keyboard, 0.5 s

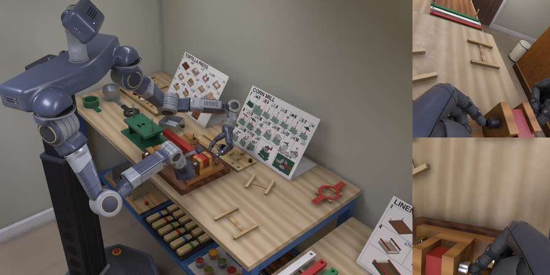R -51 1065 1415, 11 39 92, 31 86 -40, 0, tips 14 38 123, 19 49 125, 6 44 69, -10 41 61, -21 40 55. L 41 1057 1509, -76 50 -41, -59 -26 77, 12, tips 15 -27 124, 15 -67 126, 6 -42 73, -10 -40 65, -22 -40 58. Base. Camera 1172, 1 54 84, 100 -1 0

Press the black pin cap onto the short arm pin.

R> d1 w1 index 0 -3 -1 L> a2 r1 w1 x1 index 0 1 -1 middle 0 -1 1 ring 0 0 1 little 1 1 2
